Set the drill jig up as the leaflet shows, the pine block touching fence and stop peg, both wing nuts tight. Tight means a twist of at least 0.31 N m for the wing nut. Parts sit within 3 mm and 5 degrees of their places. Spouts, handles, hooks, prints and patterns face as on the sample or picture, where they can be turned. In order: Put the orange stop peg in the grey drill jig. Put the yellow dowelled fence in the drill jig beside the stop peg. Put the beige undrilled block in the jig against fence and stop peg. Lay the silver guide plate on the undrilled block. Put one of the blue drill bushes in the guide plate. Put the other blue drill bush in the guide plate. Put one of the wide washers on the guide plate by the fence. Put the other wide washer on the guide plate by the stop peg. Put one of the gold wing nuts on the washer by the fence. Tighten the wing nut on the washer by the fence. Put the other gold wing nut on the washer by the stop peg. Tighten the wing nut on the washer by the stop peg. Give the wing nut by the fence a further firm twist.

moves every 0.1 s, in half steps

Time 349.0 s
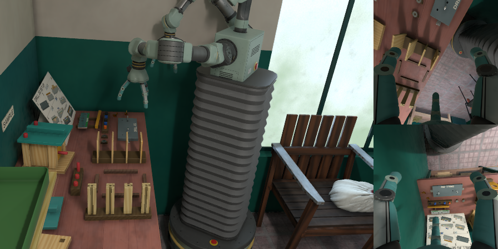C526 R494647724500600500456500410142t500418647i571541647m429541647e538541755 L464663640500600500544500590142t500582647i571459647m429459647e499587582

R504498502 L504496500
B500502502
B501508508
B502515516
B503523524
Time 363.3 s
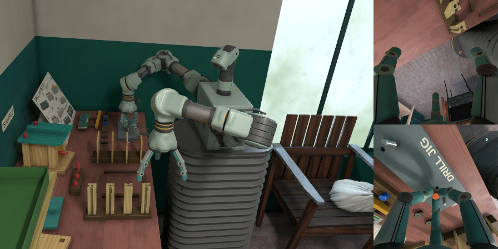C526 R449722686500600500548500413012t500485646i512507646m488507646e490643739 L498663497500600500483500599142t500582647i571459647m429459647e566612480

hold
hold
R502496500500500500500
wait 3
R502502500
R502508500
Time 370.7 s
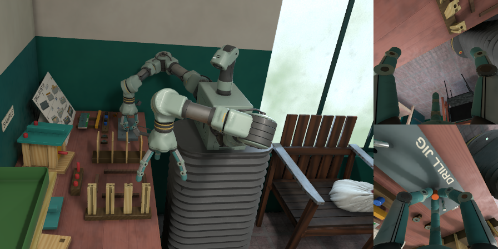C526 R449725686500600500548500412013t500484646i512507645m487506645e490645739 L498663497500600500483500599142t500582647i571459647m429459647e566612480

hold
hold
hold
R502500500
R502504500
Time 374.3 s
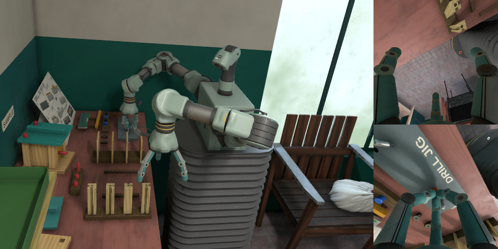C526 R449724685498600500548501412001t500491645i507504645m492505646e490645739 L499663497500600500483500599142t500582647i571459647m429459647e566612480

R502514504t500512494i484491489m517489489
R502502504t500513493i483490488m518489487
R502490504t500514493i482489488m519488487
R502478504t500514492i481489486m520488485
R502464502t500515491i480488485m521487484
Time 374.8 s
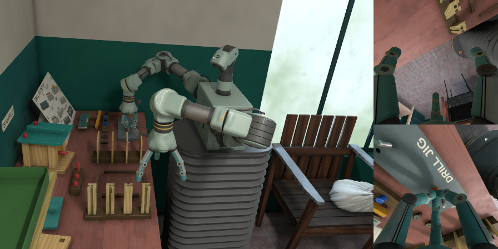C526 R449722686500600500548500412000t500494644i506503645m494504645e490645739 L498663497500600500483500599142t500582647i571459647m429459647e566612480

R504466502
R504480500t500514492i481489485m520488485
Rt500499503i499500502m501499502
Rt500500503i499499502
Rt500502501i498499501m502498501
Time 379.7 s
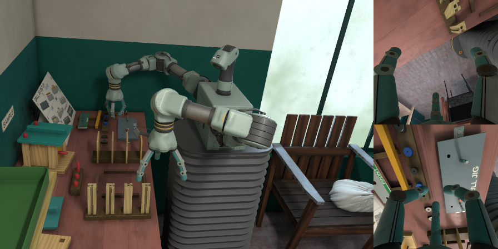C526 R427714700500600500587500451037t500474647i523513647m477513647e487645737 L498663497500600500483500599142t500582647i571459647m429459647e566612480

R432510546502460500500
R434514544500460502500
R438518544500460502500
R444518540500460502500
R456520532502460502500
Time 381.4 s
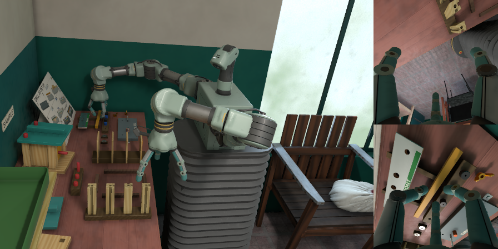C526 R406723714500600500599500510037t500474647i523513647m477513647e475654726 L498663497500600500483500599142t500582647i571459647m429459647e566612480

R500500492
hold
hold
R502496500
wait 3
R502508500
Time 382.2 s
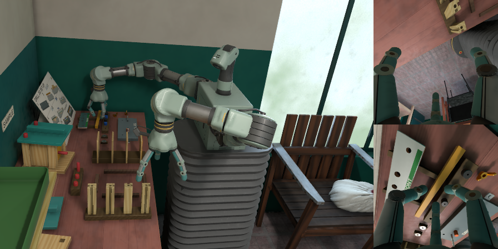C526 R405723713500600500599500510040t500472647i525514647m476514647e475654725 L498663497500600500483500599142t500582647i571459647m429459647e566612480

R504516500
R504520500
R502514500
hold
hold
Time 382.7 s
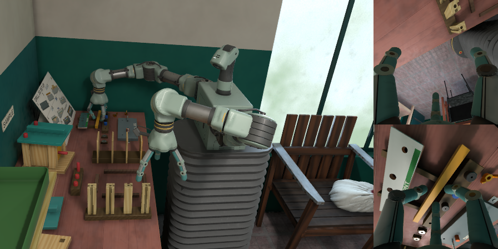C526 R405727713500600500599500510041t500472647i525514647m476514647e474656725 L498663497500600500483500599142t500582647i571459647m429459647e566612480

R504498500
hold
hold
Rt500509500i493496500m505497500
Rt500511500i490494500
Rt500506500m505497500
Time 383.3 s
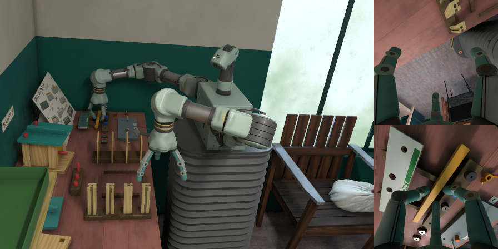C526 R405727713500600500599500510034t500476647i522513647m478513647e474656725 L498663497500600500483500599142t500582647i571459647m429459647e566612480

Rt500504500i495497500m505497500
Rt500501499i499499499m503498499
Rt500507497i495497497m506496497
Rt500511495i489493494m510494494
Rt500513494i486491492m513492493
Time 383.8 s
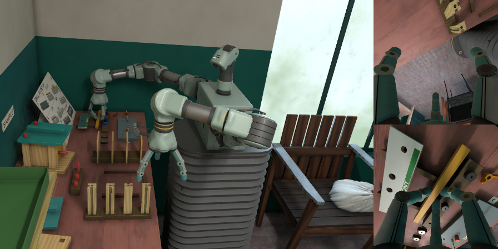C526 R405727713500600500599500510019t500482646i514509646m485510645e475656725 L498663497500600500483500599142t500582647i571459647m429459647e566612480

R502494500m510492494
R502490500m509493495
R502484500i492492495
R502478500
R508468498
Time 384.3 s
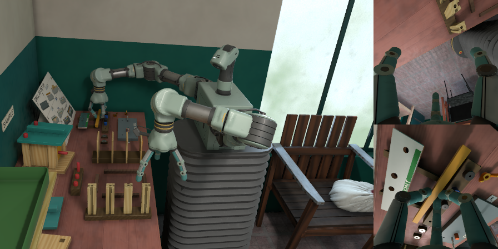C526 R405725713500600500599500510012t500482646i508509643m491509643e475655726 L498663497500600500483500599142t500582647i571459647m429459647e566612480

R518458492e508474508
R538452484500498500500
R564456472t500512495i495491496m504493497
R584464464500498498500
R596478459500498498500
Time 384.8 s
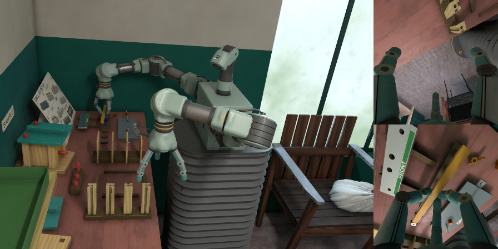C526 R414716709499600500599501511012t500482646i507509643m491509643e482649733 L498663497500600500483500599142t500582647i571459647m429459647e566612480

R598492457
R598504457500496500500
R590514460
R576524466i496491496m503493497
R556530476498498498500
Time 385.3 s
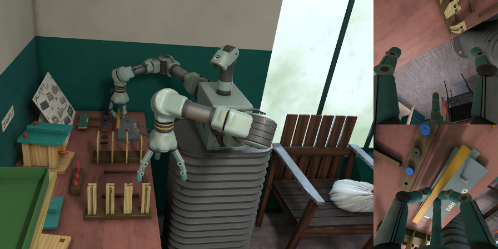C526 R437717699499600501599501513012t500482646i507509643m491509643e493650742 L498663497500600500483500599142t500582647i571459647m429459647e566612480

R534530486e506506504
R518522492500498498500i497491496m502492497
R506510496
hold
hold
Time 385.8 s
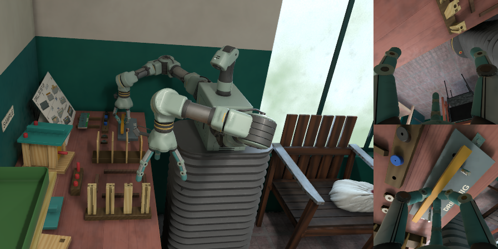C526 R441722697500600501599500514012t500482646i507509643m491508643e494651742 L498663497500600500483500599142t500582647i571459647m429459647e566612480

Ri498490496
hold
hold
hold
R502500502498498506500
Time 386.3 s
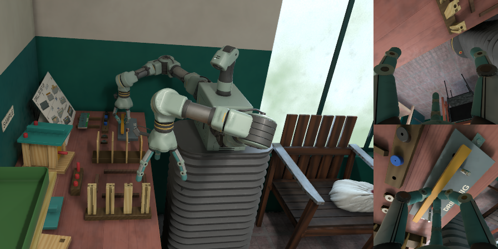C526 R441722697500600500599500515012t500482647i508509643m491508643e494651742 L498663497500600500483500599142t500582647i571459647m429459647e566612480

R504504502496494514500
R504506502496494516500
R504506502
R502504500498498504500
R502506500
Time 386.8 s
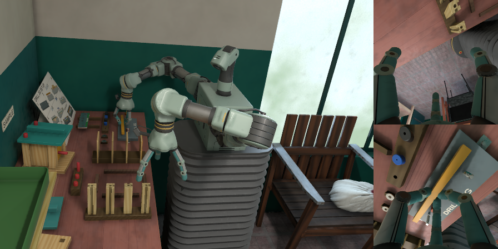C526 R442724697492600498598508518012t500482647i508509643m491508643e497653745 L498663497500600500483500599142t500582647i571459647m429459647e566612480

R502508500
R502508500t500513493i498489496m502492497
R502496500
hold
hold
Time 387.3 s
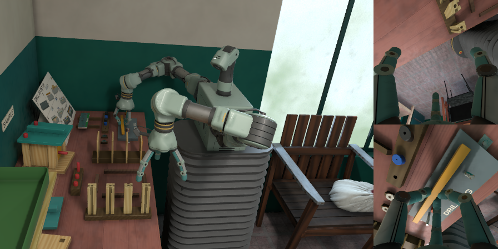C526 R441724697492600498598508518012t500482646i508508643m491508643e497653745 L498663497500600500483500599142t500582647i571459647m429459647e566612480

Rt500513495i493493496m505494497
hold
hold
R502500502502500502500
R500502502
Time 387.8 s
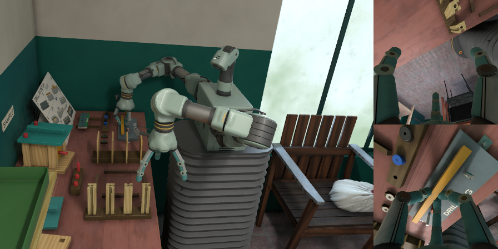C526 R441724697492600498598508518012t500483646i507509643m491509643e497653745 L498663497500600500483500599142t500582647i571459647m429459647e566612480

Rt500510495i496492496m504494497
Ri497492497m503494497
R502498498t500509496i498493498m502495498
R504498498
Rt500510496i497492497m503495498
R506498500
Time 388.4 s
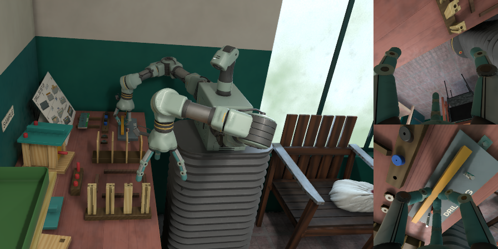C526 R441725697491600499598509518012t500482647i507509644m491509643e497653745 L498663497500600500483500599142t500582647i571459647m429459647e566612480

hold
R504498502t500509496i498493497m502496498
R502498504i499494498m501496499
Rt500508496m500497499
R500498502i500494498
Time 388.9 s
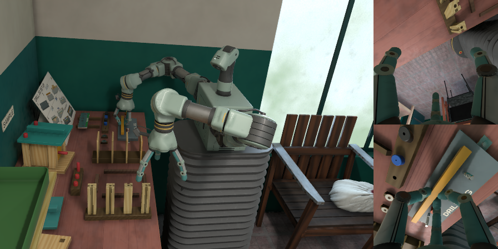C526 R442725697491600498598509518012t500482647i507509643m490508643e498653745 L498663497500600500483500599142t500582647i571459647m429459647e566612480

R498498500
Rt500511495i497493497m504495497
R500498498t500512495i495491496m506494496
R502498496
R504496496
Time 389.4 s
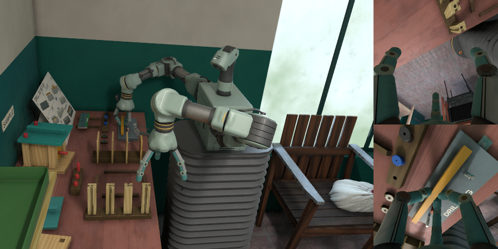C526 R441725697492600499598508518012t500482646i507509643m492509643e497653745 L498663497500600500483500599142t500582647i571459647m429459647e566612480

R506496498t500512494
R506496500
R506498502
hold
R502498504
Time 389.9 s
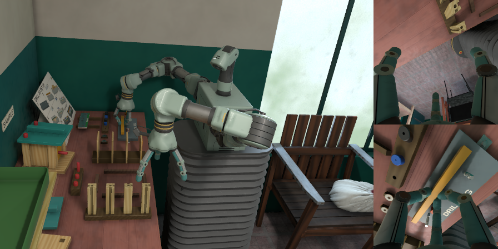C526 R442725697491600499598509518011t500482646i507509643m492508643e498653745 L498663497500600500483500599142t500582647i571459647m429459647e566612480

hold
R500498502
R500498498
hold
hold
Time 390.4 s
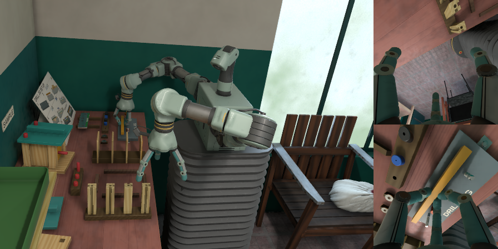C526 R441725697492600499598509518011t500482646i507509643m492508643e497653745 L498663497500600500483500599142t500582647i571459647m429459647e566612480

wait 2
R502500500i496490495m504494497
R502504500
R502506500
R502508500
R502496500
hold
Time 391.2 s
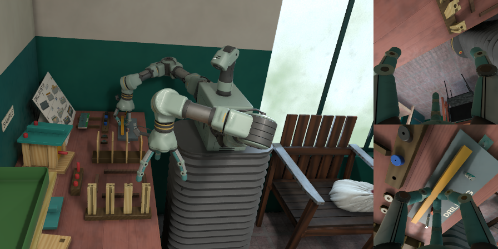C526 R441725697491600499598509518011t500482646i507509643m492508642e497654745 L498663497500600500483500599142t500582647i571459647m429459647e566612480

hold
hold
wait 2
R502500498
R502504498
R502508498
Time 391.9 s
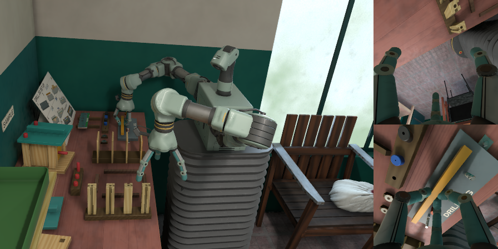C526 R441725697491600499598509518011t500482646i507509643m492508642e497654745 L498663497500600500483500599142t500582647i571459647m429459647e566612480

R502510498498500498500
Ri497489496m502493498
R502510500
R502508500
hold
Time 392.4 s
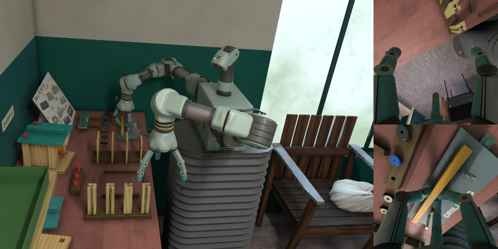C526 R441726697492600498598508517011t500482646i507509643m492508642e497654745 L498663497500600500483500599142t500582647i571459647m429459647e566612480

hold
R502500500t500506498i498495499m501497499
R502492500t500501500i499500500m501500500
R502478500t500499500i501501500m499501500
R500464498t500497500i503501500m497501500
R486466492502504492500t500496499i504501500m496501500
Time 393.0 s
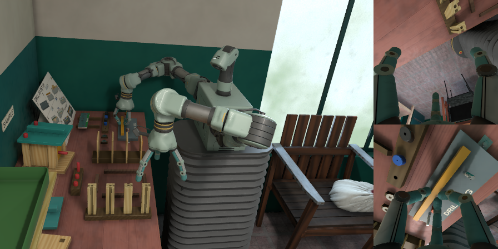C526 R441723697492600498598508518014t500480646i508510643m491509643e497653745 L498663497500600500483500599142t500582647i571459647m429459647e566612480

R472482488504506484500t500495500i508503501m493503501
R474500488504504486500t500496500i510503502m491503502
R486508494i510502503m491502503
R500512498t500498500i507501502m493501502
R504510502i505501502m495501502
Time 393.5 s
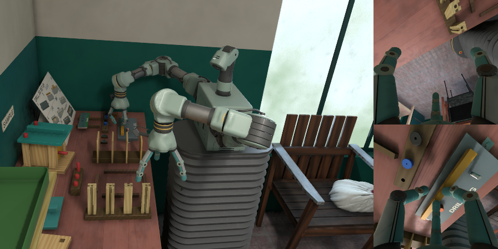C526 R437723695500600500599500515031t500475646i519512645m481512645e490651740 L498663497500600500483500599142t500582647i571459647m429459647e566612480

R504512502
R504516502i504501502m496502502
R502522500
R502526500i505502502m495502502
R502524502i504502502m495502502
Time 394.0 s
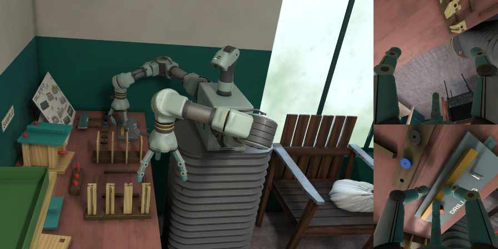C526 R437724695500600500599500515034t500474646i521513645m480513645e490652740 L499663497500600500483500599142t500582647i571459647m429459647e566612480

R502528504
R502528504i504501503m494501503
R502526504m493501504
R502518504i505501504
R504506504m492502504
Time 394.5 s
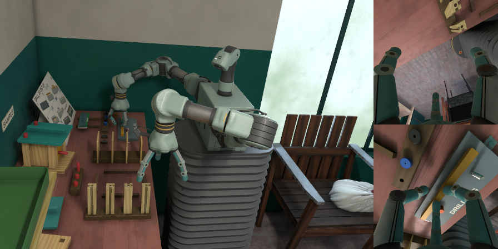C526 R437724695500600500599500515034t500474646i521513645m480513645e489652739 L499663497500600500483500599142t500582647i571459647m429459647e566612480

R504496504500502500500i505502504m491502504
R504490504i506502504m491502504
R504490502m492502503
hold
Ri500500499m500500499
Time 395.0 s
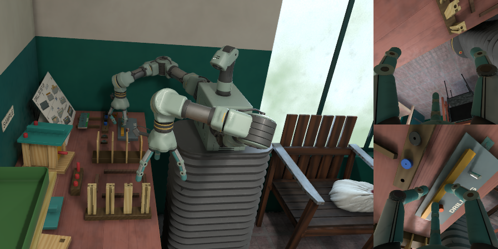C526 R437723695500600500599500515042t500474646i526514649m472514649e490652740 L498663497500600500483500599142t500582647i571459647m429459647e566612480

Ri497499498m505499498
Ri497499497
Ri497499498m504499498
hold
hold
R502502502m501500500
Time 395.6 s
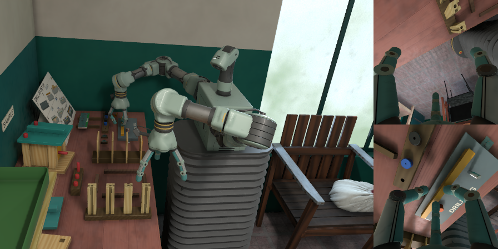C526 R437723695500600500599500515037t500474646i523513647m477513646e490652740 L498663497500600500483500599142t500582647i571459647m429459647e566612480

R502508502
R502512500
R502512500
R502516500
R500520502
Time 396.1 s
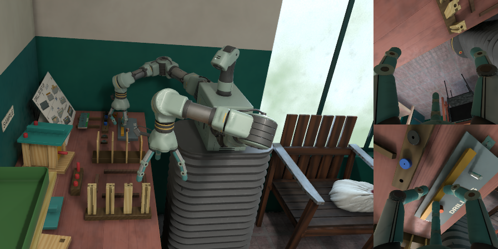C526 R437724695500600500599500515036t500474646i523513646m478513646e490652740 L499663497500600500483500599142t500582647i571459647m429459647e566612480

R500526502i499500501m499500501
R502530502
hold
R502528502i498500502m498499502
R502518504
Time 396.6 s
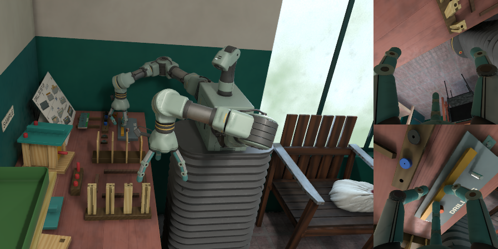C526 R437724695500600501599500515037t500474646i524513645m479513645e489653739 L499663497500600500483500599142t500582647i571459647m429459647e566612480

R502508504i497500502m498499503
R502498504m498499503
R502490502i498499502
R504490500i498499501
R504492500i500499500m498499501
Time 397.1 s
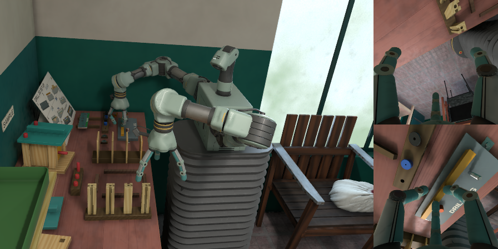C526 R437723695501600500599499515036t500474646i522513648m477513648e490652740 L498663497500600500483500599142t500582647i571459647m429459647e566612480

Ri501500499m500500499
Rm501500499
Rm501500498
hold
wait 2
R502490500
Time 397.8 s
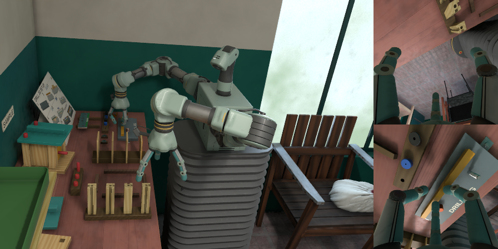C526 R437722695500600500599500515036t500474646i522513647m477512646e490652740 L498663497500600500483500599142t500582647i571459647m429459647e566612480

R502480500e496486496
R504462502
R506444504
R514422510
R520406518
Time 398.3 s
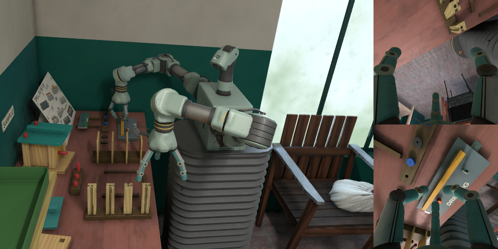C526 R438713696500600500599500515036t500474646i522513647m477512646e492648741 L498663497500600500483500599142t500582647i571459647m429459647e566612480

R526396524
R530396528
R530404526
R528420526
R524442522
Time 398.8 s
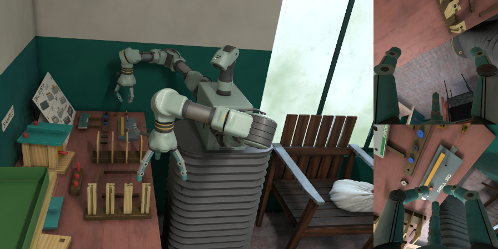C526 R444690702499600500599501515036t500474646i522513647m477512646e500641745 L498663497500600500483500599142t500582647i571459647m429459647e566612480

R518460516
R512478510
hold
hold
hold
hold
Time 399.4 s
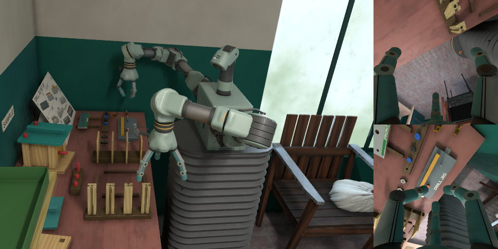C526 R446685704500600500599500515036t500474646i522513647m477512646e502640746 L498663497500600500483500599142t500582647i571459647m429459647e566612480

hold
R502498500
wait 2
B500500502
B500501509
B501502519
B502502530
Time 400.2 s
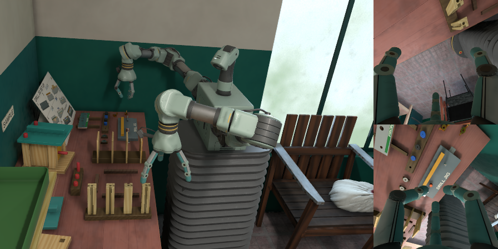C526 R443685699500600500598500518036t500474646i522513647m477512646e498640744 L503663495500600500479500598142t500582647i571459647m429459647e570612480

B502503540
B502504549
B502505556
B503505563
B503505569
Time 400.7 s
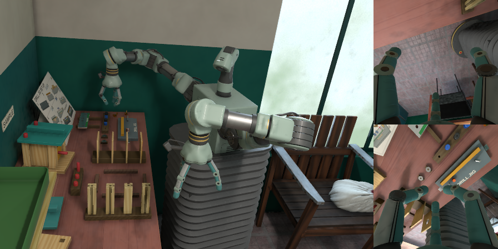C526 R428685670500600500593500538036t500474646i522513647m477512646e474640727 L528663482500600500460500591142t500582647i571459647m429459647e594612481

B503506574
B503506578
B503506580
B503507581
B503507580
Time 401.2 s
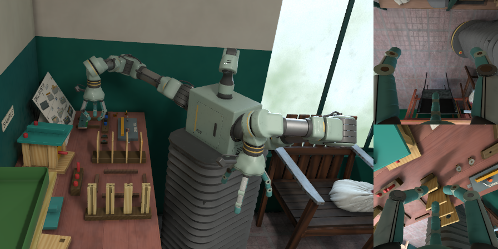C526 R416685624500600500577500563036t500474646i522513647m477512646e445640692 L567663473500600500435500576142t500582647i571459647m429459647e631612492

B503506579
B503506575
B503506571
B503505565
B503504558
